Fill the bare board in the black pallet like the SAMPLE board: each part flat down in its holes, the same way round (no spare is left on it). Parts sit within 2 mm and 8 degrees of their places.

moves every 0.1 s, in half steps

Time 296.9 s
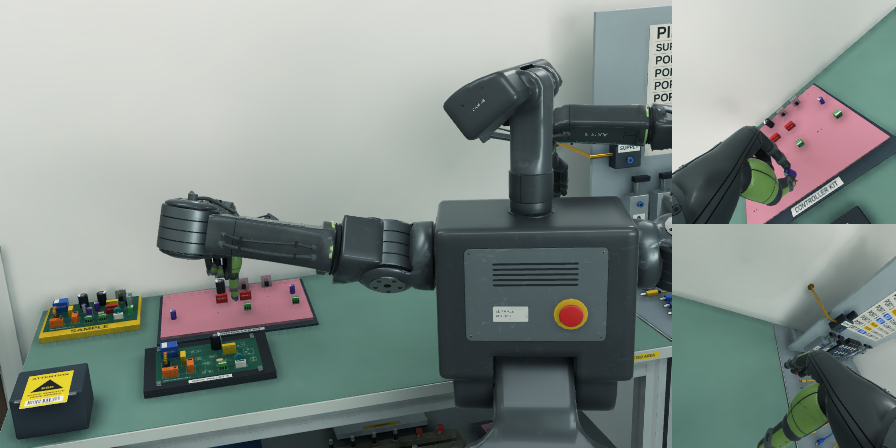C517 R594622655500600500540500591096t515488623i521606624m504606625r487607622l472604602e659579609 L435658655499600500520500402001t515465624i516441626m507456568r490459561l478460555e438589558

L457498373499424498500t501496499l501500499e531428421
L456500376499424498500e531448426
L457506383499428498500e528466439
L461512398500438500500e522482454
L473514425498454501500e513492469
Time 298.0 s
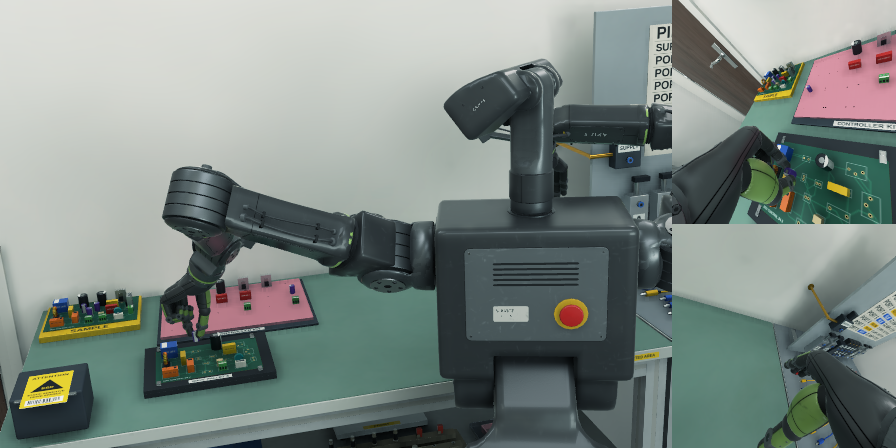C517 R594622655500600500540499591096t515488623i521606624m504606625r487607622l472604602e659579609 L422661618500600499583500445001t515465624i516442626m507456568r490459561l479460555e447575537

hold
hold
L501500502
hold
L503498500
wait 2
L502498499501498502500
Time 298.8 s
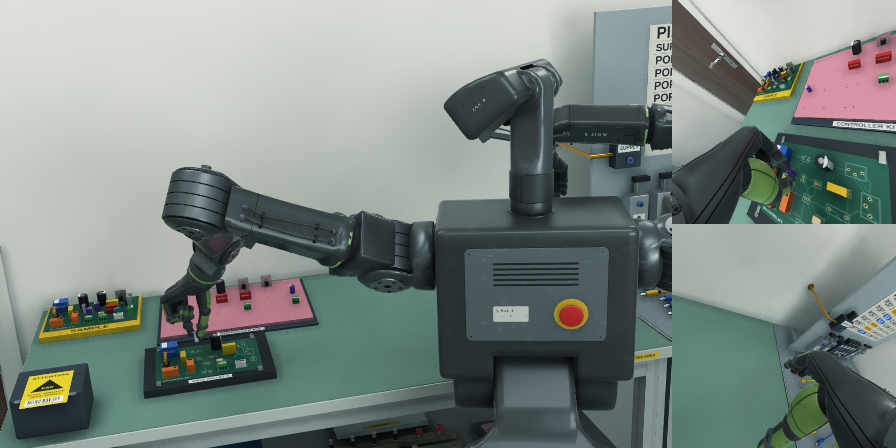C517 R594622655500600500540499591096t515488623i521606624m504606625r487607622l472604602e659579609 L422661618500600499583500445001t515465624i516442626m507456568r490459561l479460555e447575538

L502498499503498503500
L503504497504498505500
L505512496508496509500
L505518496508496509500
L504520499505498506500
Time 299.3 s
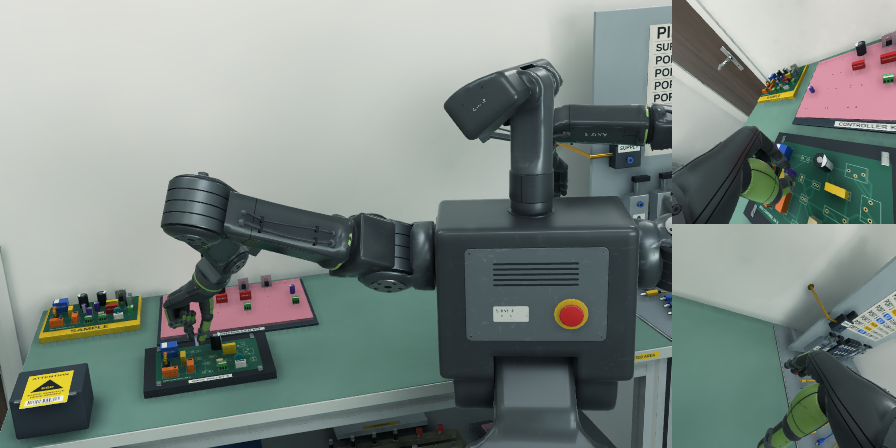C517 R594622655500600500540499591096t515488623i521606624m504606625r487607622l472604602e659579609 L422664618495600504585507447001t515465624i516442626m507456568r490459561l479460555e446578537

L503518500
L503516500
L502512499
L502508499
hold
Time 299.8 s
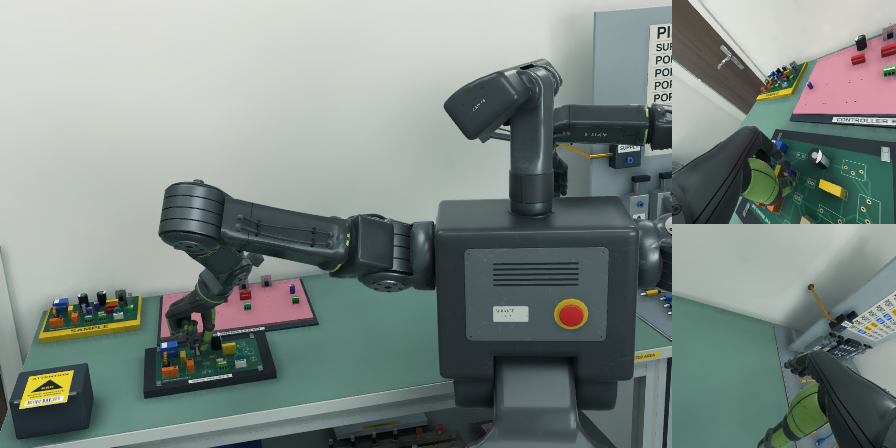C517 R594622655500600500540499591096t515488623i521606624m504606625r487607622l472604602e659579609 L422668618494600505585508448001t515465624i516442626m507456568r490459561l479460555e444581538

hold
L502498499
L502500499501500502500
hold
L502500499
L502502499
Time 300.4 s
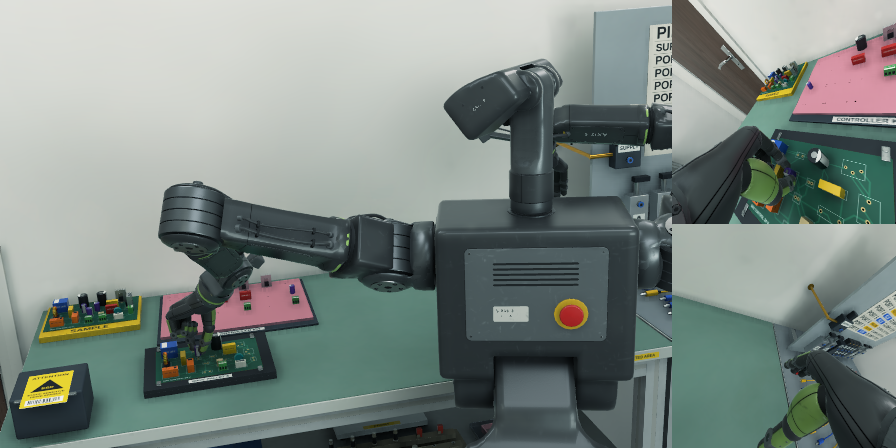C517 R594622655500600500540499591096t515488623i521606624m504606625r487607622l472604602e659579609 L422669618493600505585509448001t515465624i516442626m507456568r490459561l479460555e444581538

L502502499
L503502500
L503502500
L502502499
hold
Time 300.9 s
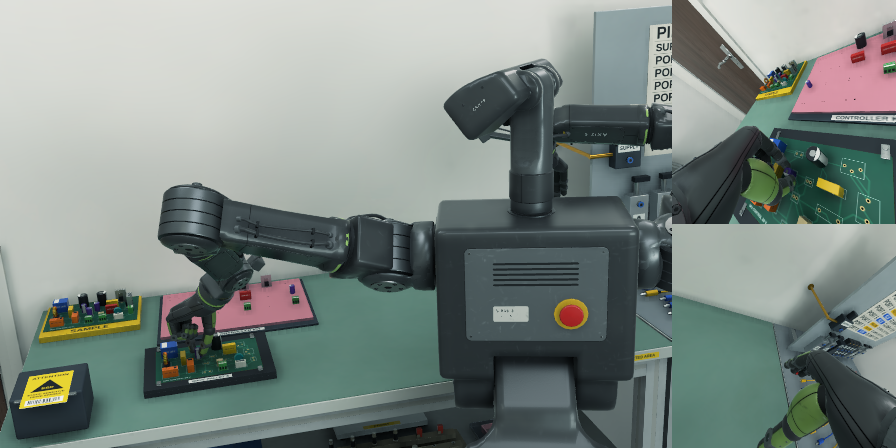C517 R594622655500600500540499591096t515488623i521606624m504606625r487607622l472604602e659579609 L422670618493600505585509448001t515465624i516442626m507456568r490459561l479460555e444582538

hold
hold
Lt500498500i500503499
Lt500500499i500501500
Lt500502500i500498500
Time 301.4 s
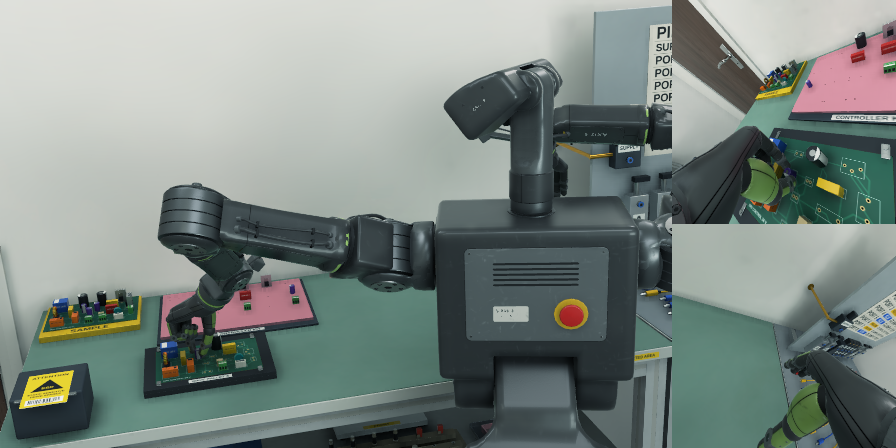C517 R594622655500600500540499591096t515488623i521606624m504606625r487607622l472604602e659579609 L422670618493600505585509448002t515466624i516441626m507456568r490459561l479460555e444582538

Lt500504500i500495500
Lt500506500i499492499m500500502r500500501l500500501
Lt500504500i499494499m500501503r500500502l500500502
Li499498500m500501503
Lm500500502r500500502l500500502
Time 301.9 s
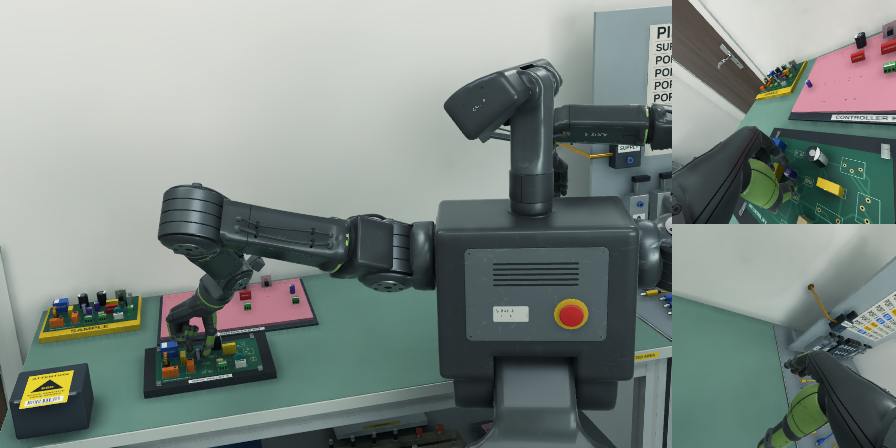C517 R594622655500600500540499591096t515488623i521606624m504606625r487607622l472604602e659579609 L422670618493600505585509448011t515471624i515434626m507457571r490459563l479460557e444582538

L503494500i500501500m500500502r500500502
L503484500m500500502l500500502
L503468503502502499500r500500502
L503452510500504500500l500501501
L509452531499512498500m500499501r500501501
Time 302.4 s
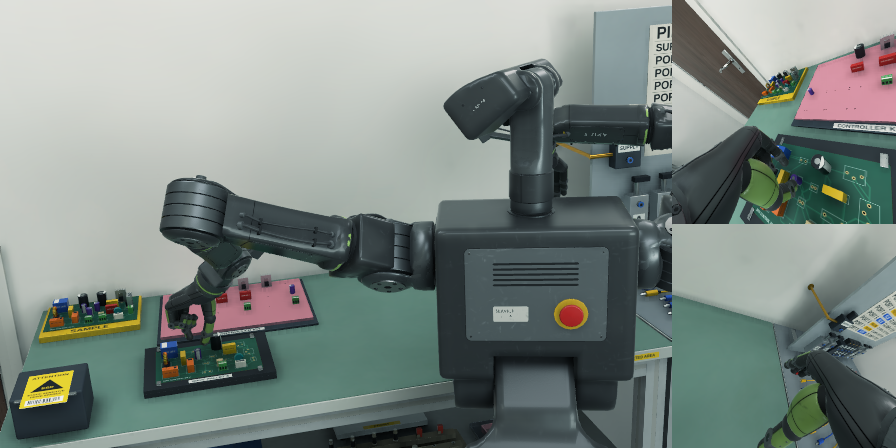C517 R594622654500600501540499591096t515488623i521606624m504606625r487607622l472604602e659579609 L422663619493600506584509446011t515472624i515435625m507457573r491459565l478460559e446579537

L519468559499524498500
L526486587497534497500l501500501
L531496606497542497500
L535498613497546497500
L536496615496548498500
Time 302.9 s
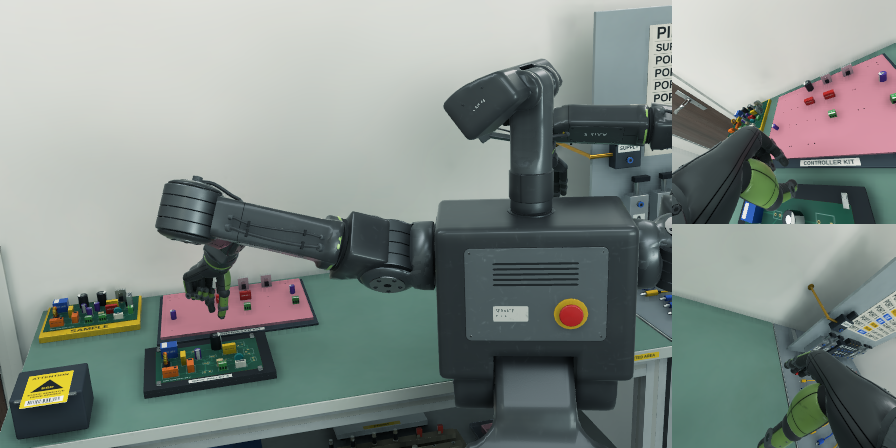C517 R594622655500600500540499591096t515488623i521606624m504606625r487607622l472604602e658579609 L429660642498600504563505422011t515472624i515435625m507456574r491460566l479461560e441582551

L537498616496548498500
L536502615497546500500
L534508609497544500500
L531516596497540500500
L524516571500530500500
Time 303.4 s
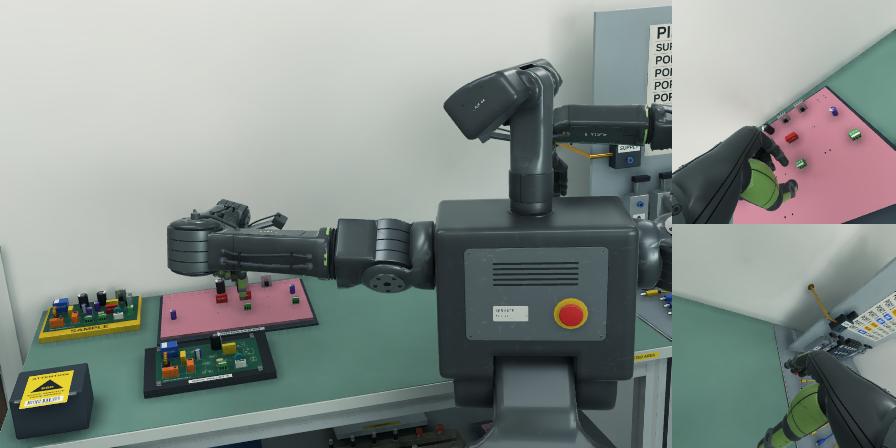C517 R594623655500600500540499591096t515488623i521606624m504606625r487607622l472604602e659579609 L439663674501600499523499403011t515472624i515435625m507456574r491460566l479460560e437604573

L514510540501518502500
L507502515501508502500
hold
hold
hold
hold
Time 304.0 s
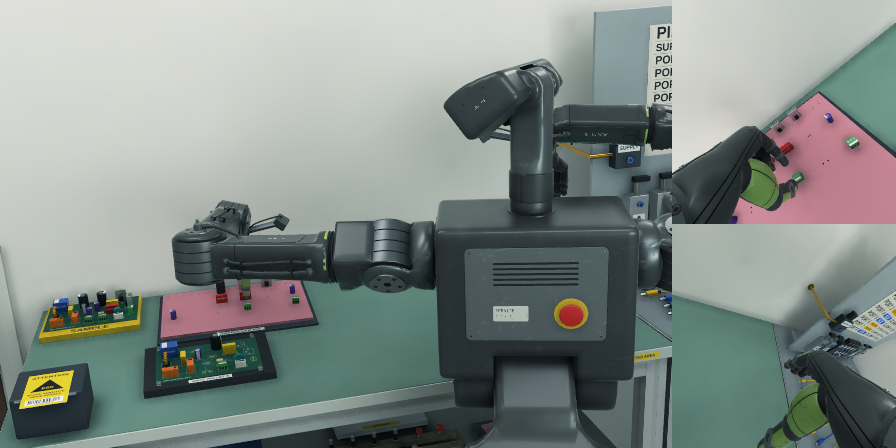C517 R594622655500600500540499591096t515488623i521606624m504606625r487607622l472604602e659579609 L440664677500600500518500402011t515472624i515435625m507456574r491460566l479460560e438610578

hold
hold
L499496496
hold
L502496496
L503496497
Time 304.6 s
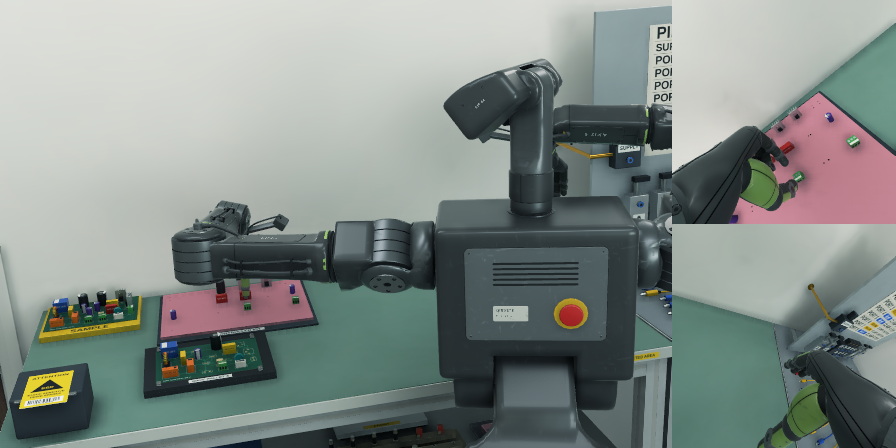C517 R594622655500600500540500591096t515488623i521606624m504606625r487607622l472604602e659579609 L440664677500600500518500402011t515472624i515435625m507456574r491460566l479460560e438609578

hold
L502498499
L502506499
L503516497
L502522496
L502522496
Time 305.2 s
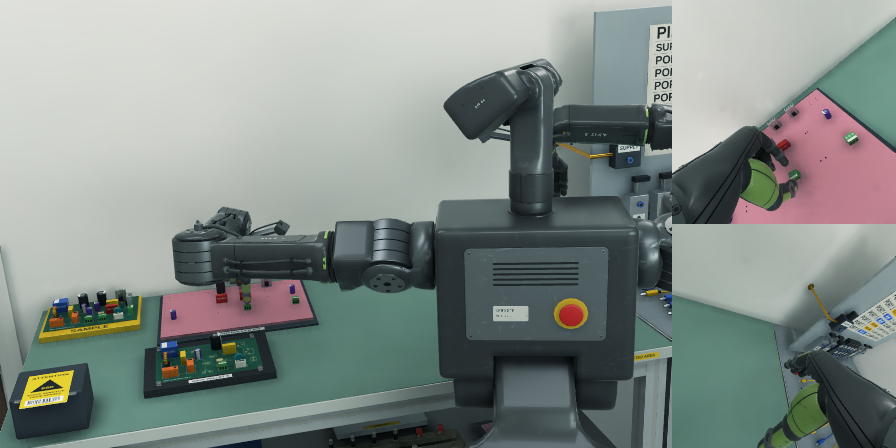C517 R594622655500600500540500591096t515488623i521606624m504606625r487607622l472604602e659579609 L440668677500600500518500402011t515472624i515435625m507456574r491460566l479460560e438610578

L500520497
L502516499
L502510499
L502504499
L503500497
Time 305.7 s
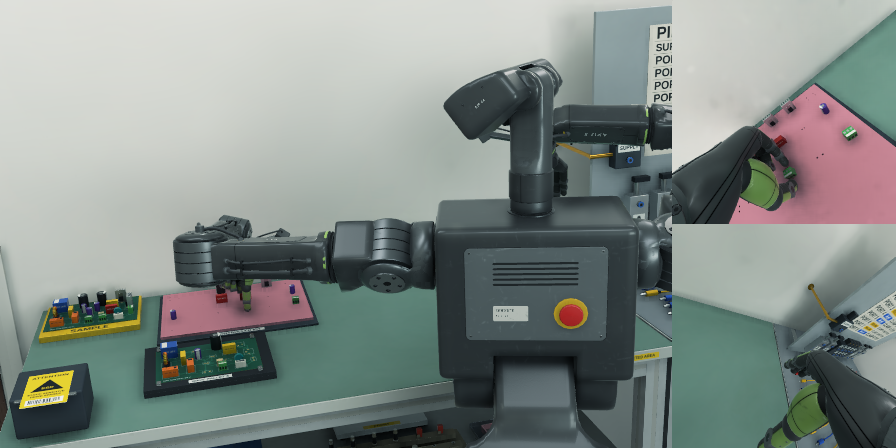C517 R594622655500600500540500591096t515488623i521606624m504606625r487607622l472604602e659579609 L439672677500600500518500402011t515472624i515435625m507456574r491460566l479460560e438611578

hold
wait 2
Lt500496500i500505500
hold
Lt500496500i501505500
Lt500496500i501505500
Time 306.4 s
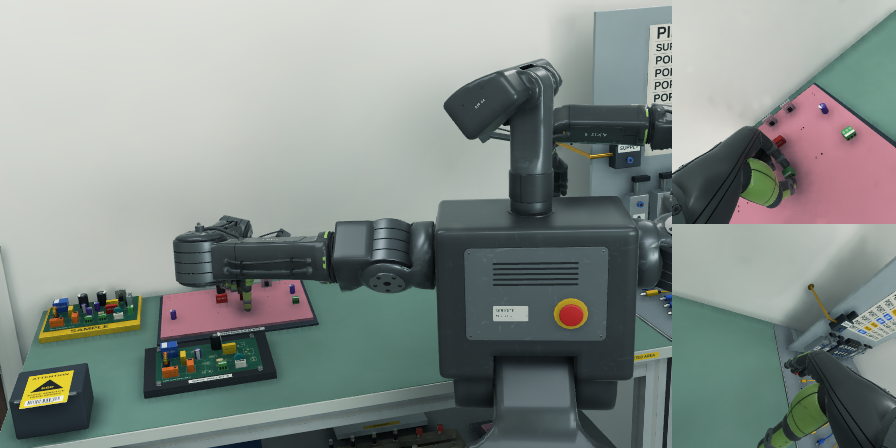C517 R594622655500600500540500591096t515488623i521606624m504606625r487607622l472604602e659579609 L440672677500600500518500402005t515468624i516440625m507456574r491460566l479460560e438611578

Lt500496500i501505500
Lt500496500i500505500
Lt500499499i500503499
L500498497t500497499i500505498m500500498r500499498l500500498
Li501504498m500500497r500500497
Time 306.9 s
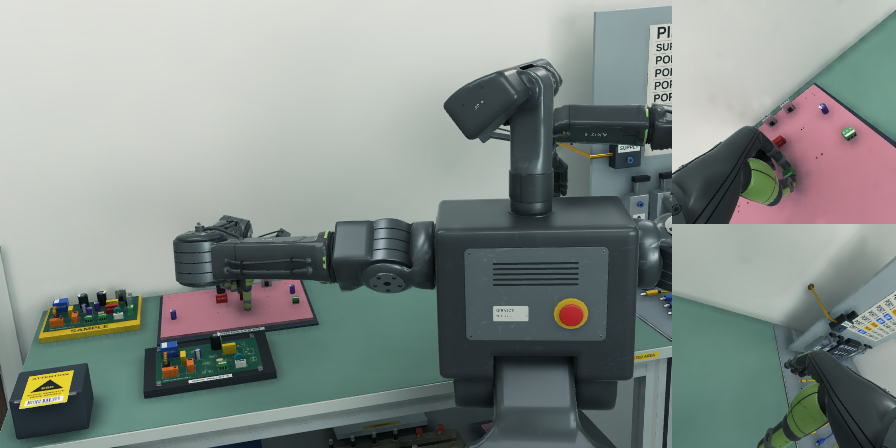C517 R594622655500600500540500591096t515488623i521606624m504606625r487607622l472604602e659579609 L440672677500600500518500402002t515466624i516443626m507456574r491460566l479460560e438611578

L500496497t500494499i501505499m500500497l500500497
L502488499m500500497r499500497
L502476499m500500497l500500498
L501458494i501506498r500499498
L500436487
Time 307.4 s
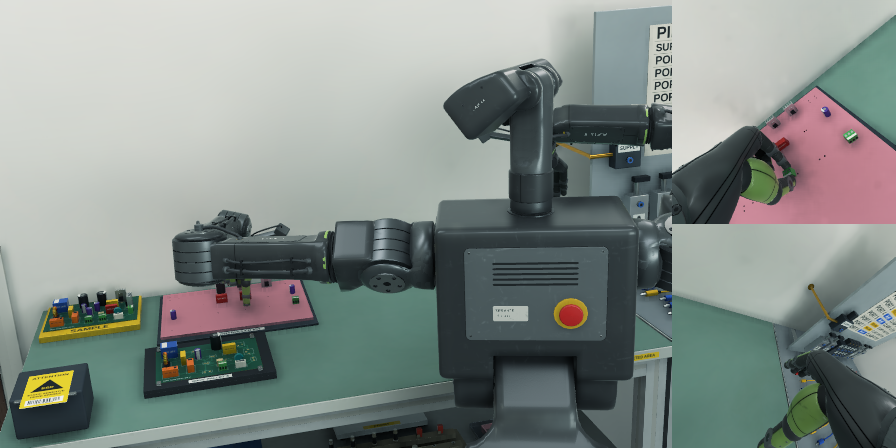C517 R594623655500600500540500591096t515488623i521606624m504606625r487607622l472604602e659579609 L439668677500600500518500402001t515465624i516443626m507456569r490460561l479460556e438610578

L497436464
L492458429
L486482396500498500500e502408413
L481490371
L478494355
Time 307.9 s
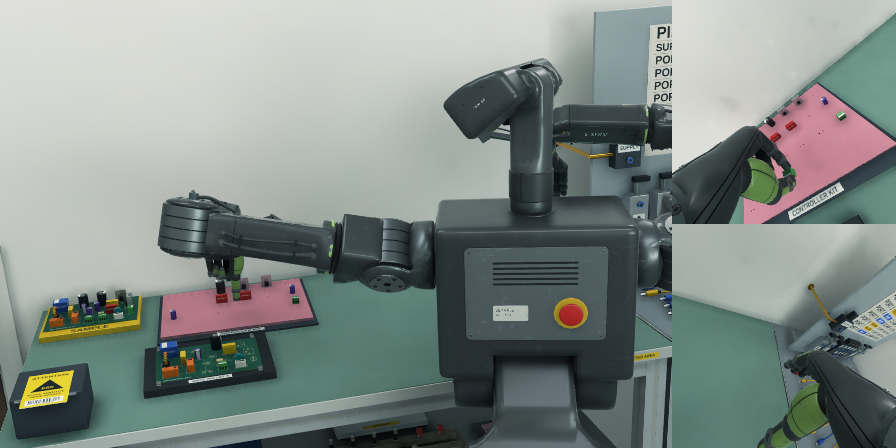C517 R594622655500600500540500591096t515488623i521606624m504606625r487607622l472604602e659579609 L436659656499600500518501402001t515465625i516443626m507456569r490459561l479460556e438589559

L478498348499498498500
L478498351
L478502351
L479508360
L483514377498500501500
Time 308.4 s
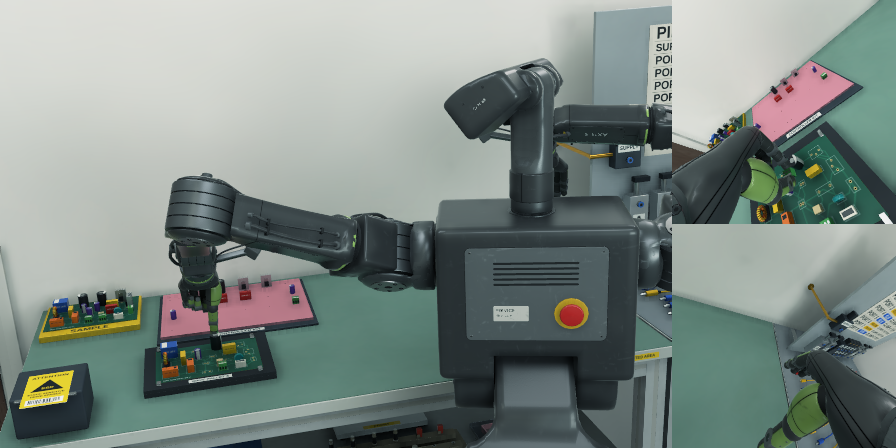C517 R594622655500600500540500591096t515488623i521606624m504606625r487607622l472604602e659579609 L431659620500600500520501402001t515465625i516443626m507456569r490459561l479460556e450577528

L489514406
L494510445499500498500
L498504478
hold
hold
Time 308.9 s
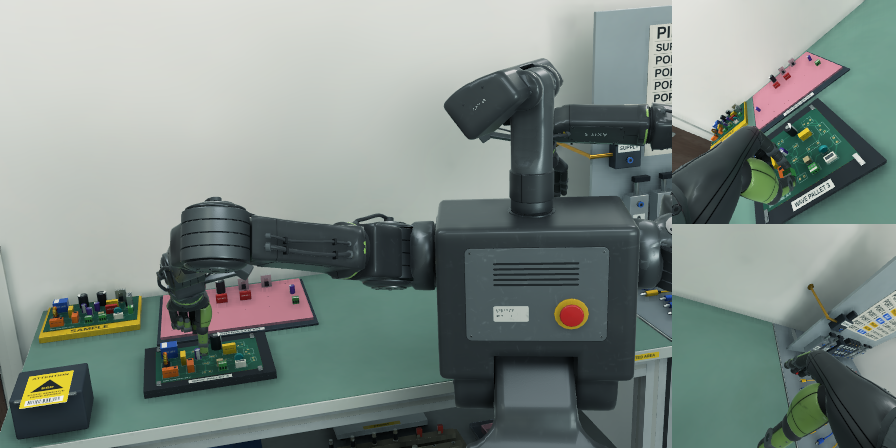C517 R594622654500600501540499591096t515488623i521606624m504606625r487607622l472604602e658579609 L428662603500600500520500402001t515465625i516443626m507456569r490459561l479460556e455582516

L501498502498500501500
Lt502495499l500499499
hold
hold
hold
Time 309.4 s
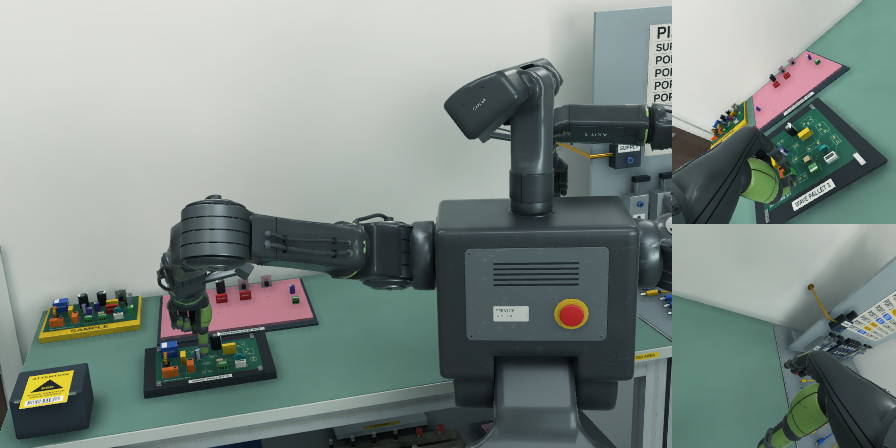C517 R594622654500600501540499591096t515488623i521606624m504606625r487607622l472604602e659579609 L428662603500600500520500402001t516466625i516444626m507456569r490459561l478459555e455581516

L503498503
hold
hold
hold
L503508500
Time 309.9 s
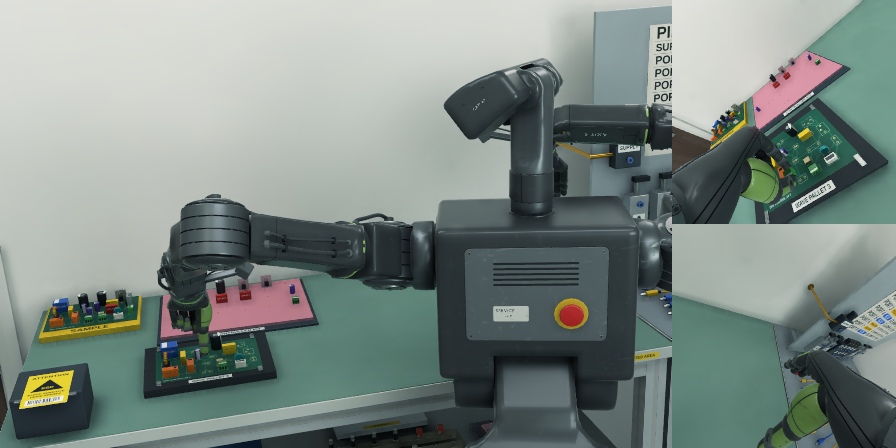C517 R594622654500600501540499591096t515488623i521606624m504606625r487607622l472604602e659579609 L428662603500600500520500402001t516466625i516444626m507456569r490459561l478459555e455581517

L501518502497500500500
L501522502496500501500
L501522502
L503520500
L502516499
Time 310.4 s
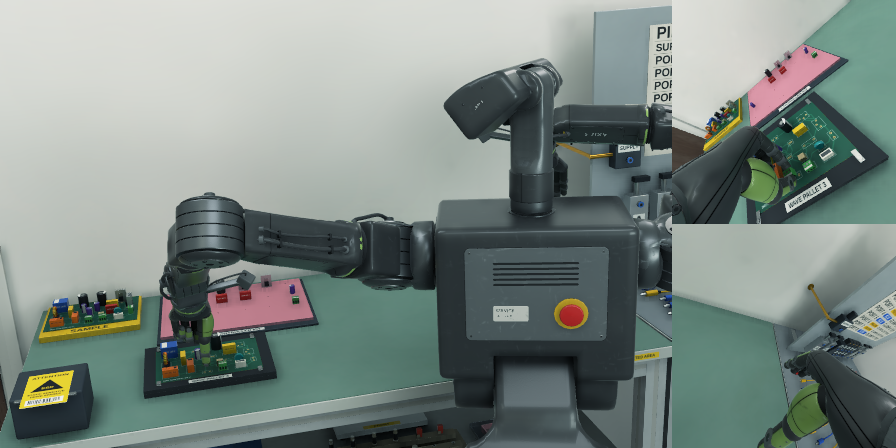C517 R594622655500600501540499591096t515488623i521606624m504606625r487607622l472604602e659579609 L428668604500600498520498402001t516466625i516444626m507456569r490459561l478459555e453581520

L502510499
L503506500
hold
hold
hold
L501498502
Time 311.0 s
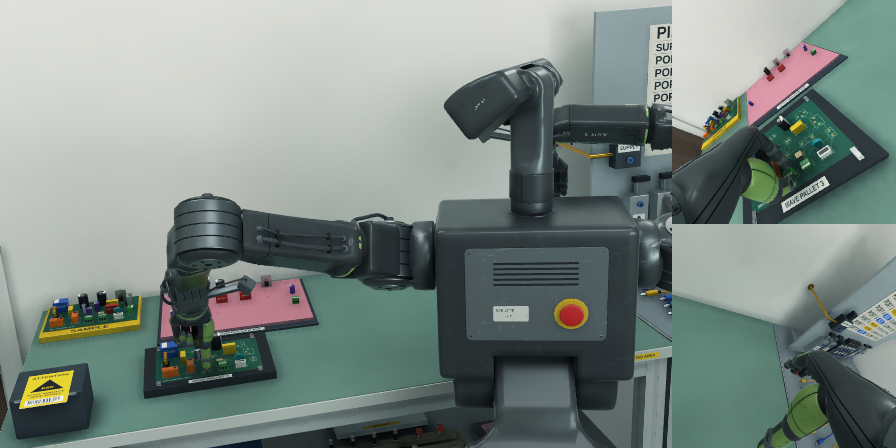C517 R594622654500600501540499591096t515488623i521606624m504606625r487607622l472604602e659579609 L428670604500600498520498402001t516466625i516444626m507456569r490459561l478459555e452581521

L501500502499500498500
hold
L501500502t500494498i500504499
L503502500
L503502500
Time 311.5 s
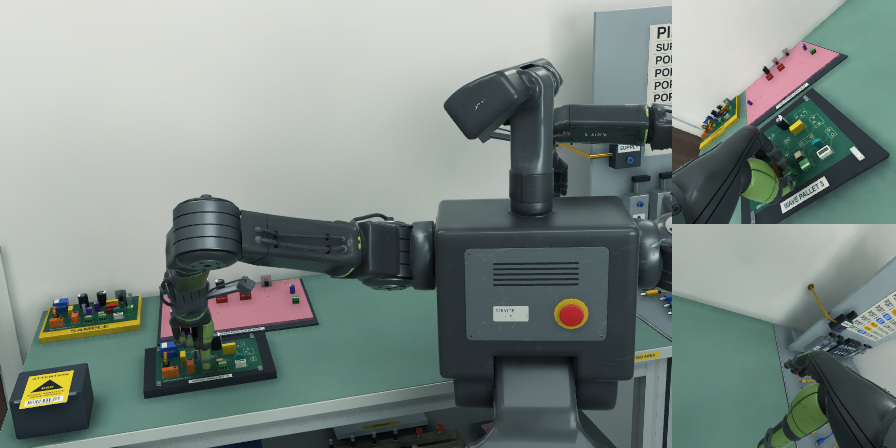C517 R594622654500600501540499591096t515488623i521606624m504606625r487607622l472604602e659579609 L428671604501600497520497402000t515465624i516442626m507456569r490459561l478459555e452582521

L503502500
L500502500
hold
hold
Lt500497499
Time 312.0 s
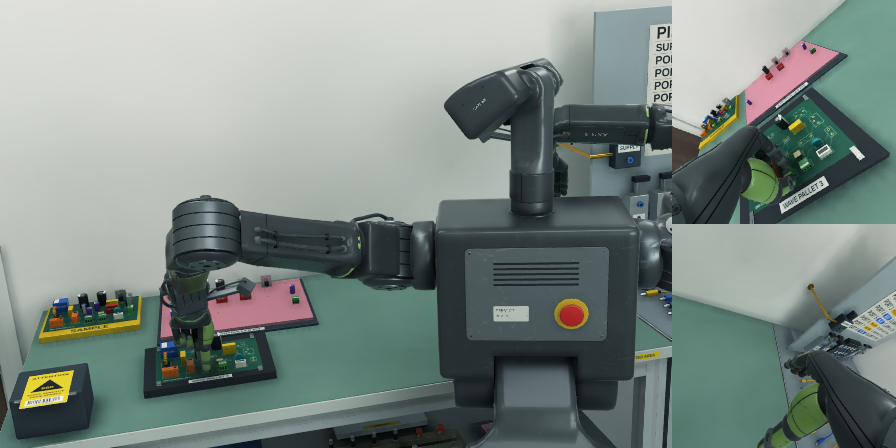C517 R594622654500600501540499591096t515488623i521606624m504606625r487607622l472604602e659579609 L428672604501600497520497402000t515465624i516443626m507456569r490459561l478459555e451582521

Lt500499500i500502500
Lt500501500i500499500
Lt500503500i500496500
Lt500505500i499494500
Lt500507500i499492499m500500502r500500502l500500502
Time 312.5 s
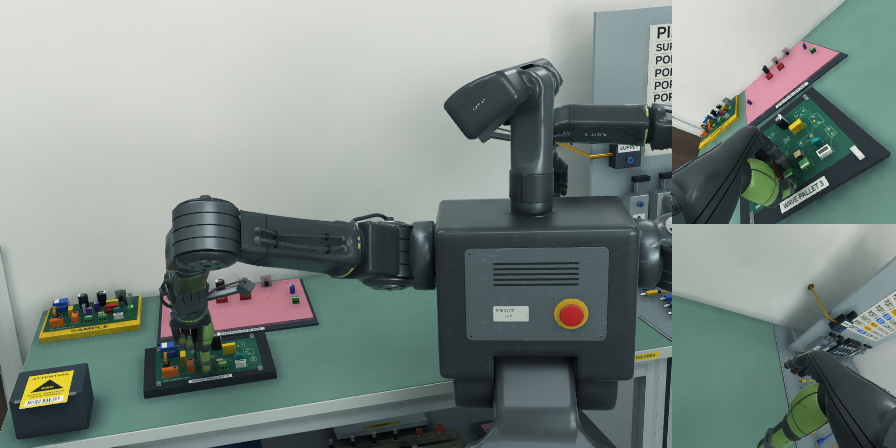C517 R594622654500600501540499591096t515488623i521606624m504606625r487607622l472604602e658579609 L428672604500600497520497402007t515469624i515438626m507456569r490459561l478459555e451582521

L503498500t500504500m500501503l501502503
Lt500501500i500497500m500501504
L503496500m499500502r500500502l500501502
L503488500m499500502l500500502
L503474500r500500502
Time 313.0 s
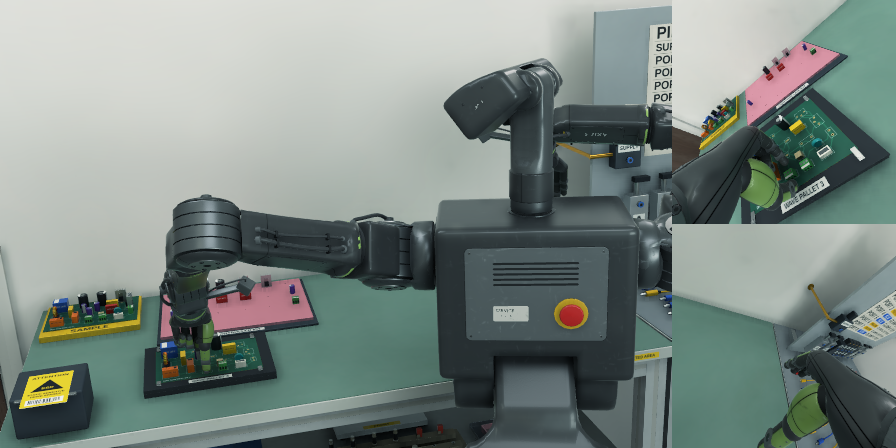C517 R594622655500600500540499591096t515488623i521606624m504606625r487607622l472604602e659579609 L428670604500600497520497402012t515472624i515434626m506457573r490459564l479461559e452582521

L505454506500502500500i500501499r500500502
L509442518500506500500
L521454548500512500500r500501501
L531476580500518500500
L540492607500526500500
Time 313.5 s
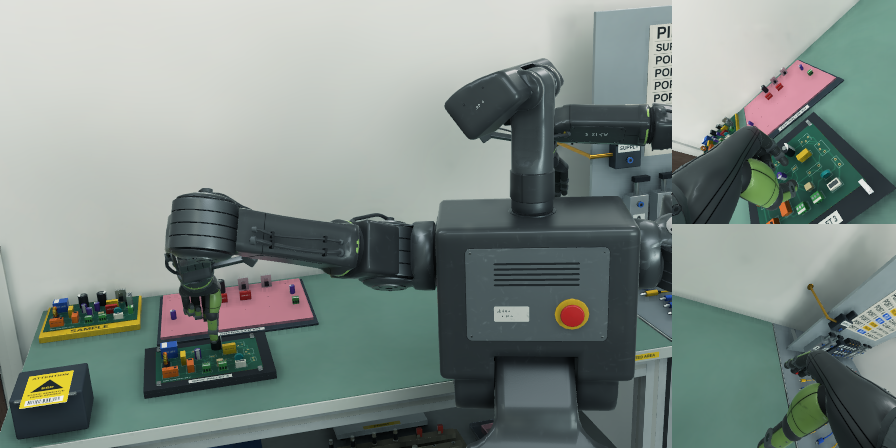C517 R594622654500600501540499591096t515488623i521606624m504606625r487607622l472604602e659579609 L432660613500600497512497401011t515472624i516435625m506457574r491460566l479461559e450581525

L547498622502530499500
L551498631503532500500
L553498629503532500500
L552498628503532500500
L550498626503532500500
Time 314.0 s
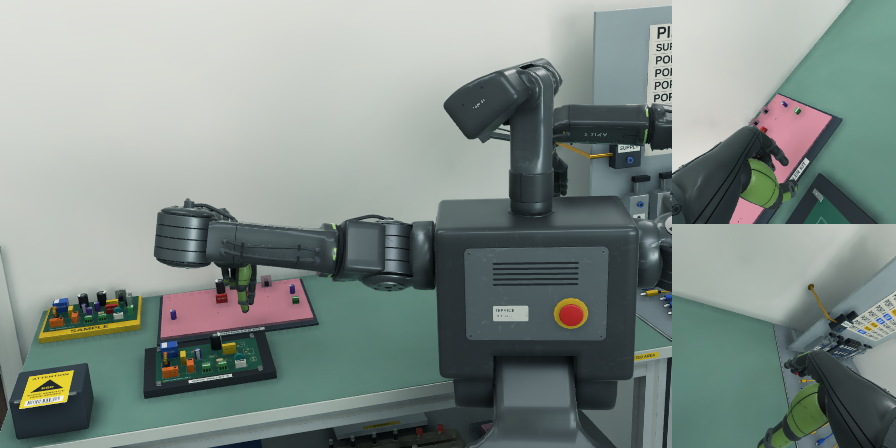C517 R594622655500600501540499591096t515488623i521606624m504606625r487607622l472604602e659579609 L446660651500600498479498402011t515472624i516435625m506457574r491460566l479461559e438593552

L550498626501532502500
L550498626501532502500
L553500627503532500500
L551504623503530500500
L546510612503528500500
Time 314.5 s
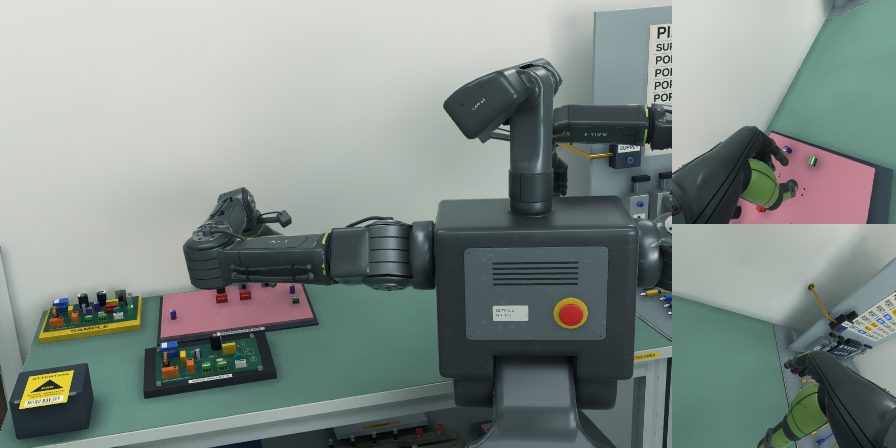C517 R594623655500600500540499591096t515488623i521606624m504606625r487607622l472604602e659579609 L458661685500600499452499412011t515472624i516435625m506457574r491460566l479461559e441615588

L540514594503524500500
L528512560503516500500
L515508529501508502500
L503500507
L502498499
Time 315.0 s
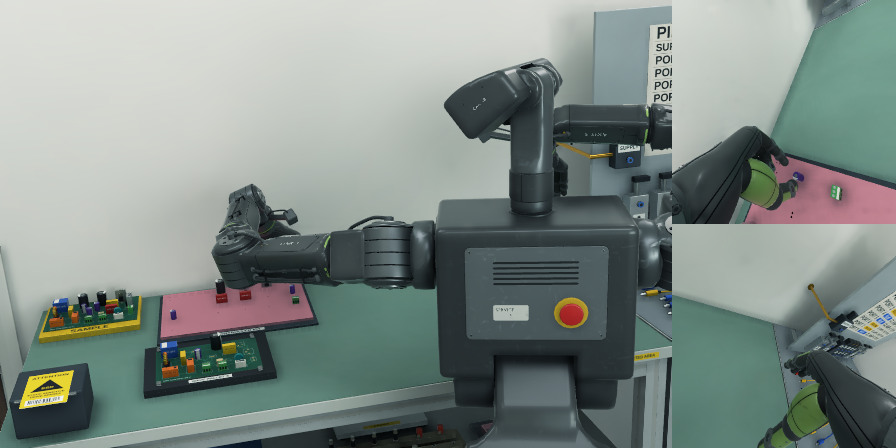C517 R594622655500600500540499591096t515488623i521606624m504606625r487607622l472604602e659579609 L463664697500600499443499418011t515472624i516435625m506457574r491460566l479461559e450622605

hold
hold
hold
hold
hold
L501496494
